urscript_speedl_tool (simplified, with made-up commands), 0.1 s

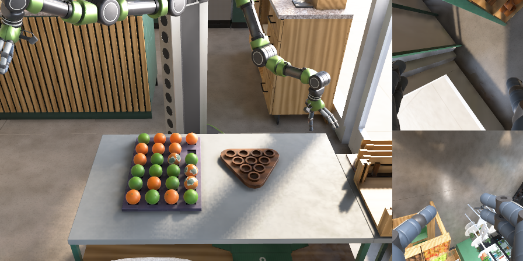R -628 556 1115, -28 83 -48, 23 -43 -88, 57, tips 0 -37 145, 12 37 147, -12 37 147. L 599 1077 1506, 35 83 -45, -51 56 65, 126, tips 0 75 145, 12 -74 147, -12 -74 147. Camera 1781, -1 59 81, 100 1 0

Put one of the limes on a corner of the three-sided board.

right: speedl(in_tool([0.064, 0.058, 0.096, -0.27, -0.26, 0.71]), a=5)
right: rq_move(131)
right: set_thumb([0.000, 0.000, 0.000])
right: set_index([0.000, 0.000, 0.000])
right: set_middle([0.000, 0.000, 0.000])
left: speedl(in_tool([0.000, 0.000, 0.000, 0.00, 0.00, 0.00]), a=5)
left: rq_move(0)
left: set_thumb([0.000, 0.000, 0.000])
left: set_index([0.000, 0.000, 0.000])
left: set_middle([0.000, 0.000, 0.000])
